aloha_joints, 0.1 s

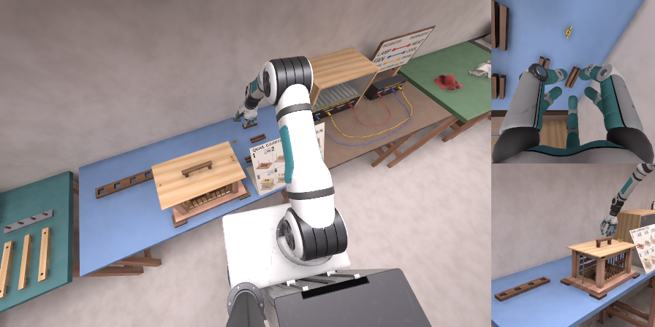R joints 0 56 82 16 26 3, 746 31 196, 28 12 -95, 93 -30 24, 42, tips 0 -29 147, 28 -9 147, 17 24 146, -18 24 147, -28 -9 147. Torso joints 893. Base. Camera 7 173 1004, 49 -10 -87, -19 -98 0
[0.001, 0.970, 1.435, 0.284, 0.461, 0.046, 0.27, 0.000, -0.029, 0.147, 0.028, -0.009, 0.147, 0.017, 0.024, 0.146, -0.018, 0.024, 0.147, -0.028, -0.009, 0.147, 0.893, 0.000, 0.000, 0.000]

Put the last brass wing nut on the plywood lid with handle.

[-0.066, 1.098, 1.274, 0.149, 0.592, 0.065, 0.27, 0.000, -0.029, 0.146, 0.028, -0.009, 0.147, 0.017, 0.024, 0.146, -0.018, 0.024, 0.147, -0.028, -0.009, 0.147, 0.893, 0.000, 0.000, 0.000]
